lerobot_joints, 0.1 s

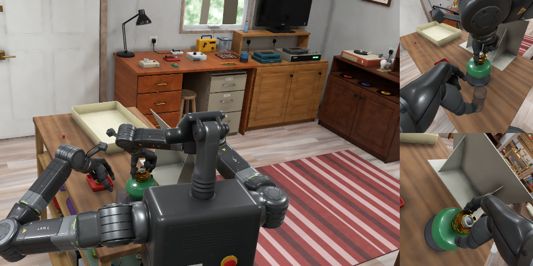R joints 99 -9 -98 58 -111 105 -62, 552 39 155, 0 0 -100, 56 -83 0, 66, tips 15 7 124, 24 87 125, 6 87 125, -10 40 63, -22 40 57. L joints 47 56 -28 118 81 -72 42, 439 173 192, -14 -52 -84, -97 26 -1, 39, tips 16 -10 124, 15 -83 125, 6 -43 74, -10 -40 66, -22 -39 60. Torso joints 306. Base. Camera -918 390 1049, 84 -33 -42, -32 -94 10
{"right_j1.pos": 99.3, "right_j2.pos": -8.7, "right_j3.pos": -97.5, "right_j4.pos": 57.8, "right_j5.pos": -111.1, "right_j6.pos": 105.3, "right_j7.pos": -62.2, "right_grip.pos": 68, "right_thumb_x.pos": 15.3, "right_thumb_y.pos": 6.6, "right_thumb_z.pos": 124.4, "right_index_x.pos": 23.8, "right_index_y.pos": 87.1, "right_index_z.pos": 125.4, "right_middle_x.pos": 6.1, "right_middle_y.pos": 87.4, "right_middle_z.pos": 125.4, "right_ring_x.pos": -9.8, "right_ring_y.pos": 39.8, "right_ring_z.pos": 62.7, "right_little_x.pos": -21.8, "right_little_y.pos": 39.8, "right_little_z.pos": 57.3, "left_j1.pos": 47.1, "left_j2.pos": 55.9, "left_j3.pos": -28.4, "left_j4.pos": 118.1, "left_j5.pos": 81.3, "left_j6.pos": -71.6, "left_j7.pos": 42.3, "left_grip.pos": 40, "left_thumb_x.pos": 15.6, "left_thumb_y.pos": -9.7, "left_thumb_z.pos": 124.5, "left_index_x.pos": 15.3, "left_index_y.pos": -83.3, "left_index_z.pos": 125.0, "left_middle_x.pos": 6.4, "left_middle_y.pos": -43.2, "left_middle_z.pos": 74.2, "left_ring_x.pos": -9.8, "left_ring_y.pos": -40.5, "left_ring_z.pos": 65.9, "left_little_x.pos": -21.6, "left_little_y.pos": -39.4, "left_little_z.pos": 59.7, "t1.pos": 305.7, "forward.pos": 0.0, "left.pos": 0.0, "turn_left.pos": 0.0}

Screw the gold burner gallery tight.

{"right_j1.pos": 100.6, "right_j2.pos": -2.6, "right_j3.pos": -98.1, "right_j4.pos": 69.1, "right_j5.pos": -113.5, "right_j6.pos": 97.8, "right_j7.pos": -71.4, "right_grip.pos": 68, "right_thumb_x.pos": 15.4, "right_thumb_y.pos": 6.7, "right_thumb_z.pos": 124.4, "right_index_x.pos": 23.6, "right_index_y.pos": 86.7, "right_index_z.pos": 125.4, "right_middle_x.pos": 6.0, "right_middle_y.pos": 87.2, "right_middle_z.pos": 125.4, "right_ring_x.pos": -9.8, "right_ring_y.pos": 39.8, "right_ring_z.pos": 64.7, "right_little_x.pos": -21.9, "right_little_y.pos": 39.8, "right_little_z.pos": 59.0, "left_j1.pos": 47.1, "left_j2.pos": 55.9, "left_j3.pos": -28.5, "left_j4.pos": 118.2, "left_j5.pos": 81.3, "left_j6.pos": -71.7, "left_j7.pos": 42.4, "left_grip.pos": 40, "left_thumb_x.pos": 15.5, "left_thumb_y.pos": -9.8, "left_thumb_z.pos": 124.5, "left_index_x.pos": 15.3, "left_index_y.pos": -83.5, "left_index_z.pos": 125.0, "left_middle_x.pos": 6.4, "left_middle_y.pos": -43.2, "left_middle_z.pos": 74.3, "left_ring_x.pos": -9.8, "left_ring_y.pos": -40.5, "left_ring_z.pos": 65.3, "left_little_x.pos": -21.5, "left_little_y.pos": -39.4, "left_little_z.pos": 59.8, "t1.pos": 305.7, "forward.pos": 0.2, "left.pos": 0.0, "turn_left.pos": 0.0}
